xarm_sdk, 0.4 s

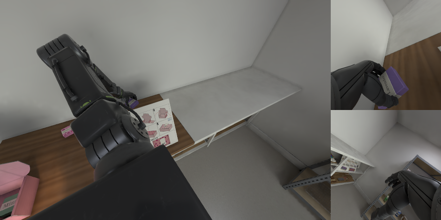R 357 -310 1011, 55 15 -82, 79 22 57, 73, tips 13 -4 105, 18 82 105, 3 82 105, -10 83 102, -23 80 90. L 189 698 1006, 4 2 -100, -88 -47 -4, 60, tips 13 -5 105, 18 -77 105, 4 -78 105, -10 -78 102, -23 -75 92. Base. Head 59 46. Camera 92 71 1539, 36 59 -72, 86 -52 0
right.set_servo_cartesian([356.8, -309.7, 1010.9, 145.0, 0.1, 105.2])
right.set_gripper_position(774)
right.move_thumb(12.8, -3.9, 104.6)
right.move_index(18.0, 82.1, 105.3)
right.move_middle(3.4, 82.2, 105.5)
right.move_ring(-10.2, 82.8, 102.3)
right.move_little(-23.0, 80.0, 89.7)
left.set_servo_cartesian([188.6, 698.1, 1005.6, -177.7, -0.2, -62.2])
left.set_gripper_position(630)
left.move_thumb(12.7, -4.9, 104.6)
left.move_index(18.3, -76.8, 105.1)
left.move_middle(3.8, -77.6, 105.4)
left.move_ring(-10.2, -77.6, 102.0)
left.move_little(-22.6, -74.7, 91.8)
base.move(0.0, 0.0, 0.0)
head.move(59.0, 45.9)

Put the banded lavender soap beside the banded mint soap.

right.set_servo_cartesian([356.4, -309.8, 1011.0, 145.0, 0.1, 105.2])
right.set_gripper_position(773)
right.move_thumb(12.9, -4.2, 104.5)
right.move_index(18.1, 82.7, 105.3)
right.move_middle(3.4, 82.8, 105.4)
right.move_ring(-10.6, 83.2, 102.3)
right.move_little(-23.7, 82.6, 88.5)
left.set_servo_cartesian([125.3, 680.1, 1075.7, -172.5, -2.5, -72.8])
left.set_gripper_position(475)
left.move_thumb(12.8, -29.9, 101.4)
left.move_index(17.7, -61.3, 104.9)
left.move_middle(4.0, -71.3, 105.2)
left.move_ring(-10.7, -74.2, 102.2)
left.move_little(-22.2, -74.2, 91.9)
head.move(58.9, 46.0)
